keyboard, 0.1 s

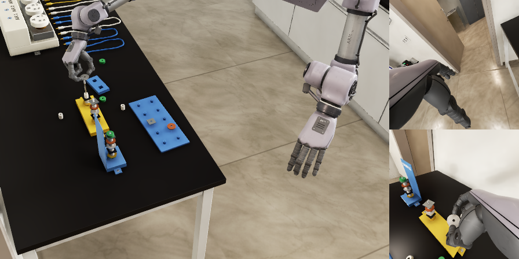R -341 1134 1397, 36 90 -25, -68 6 -73, 14, tips 15 25 108, 23 65 110, 5 44 68, -12 41 60, -27 39 54. L 349 969 897, 0 100 0, 55 0 84, 96, tips 15 12 123, 26 -105 124, 5 -106 125, -16 -106 122, -40 -102 103. Base. Camera 1285, 4 70 71, 100 -5 0

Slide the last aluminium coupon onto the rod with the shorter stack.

R> a1 f4 s1 x14 little 0 0 -1
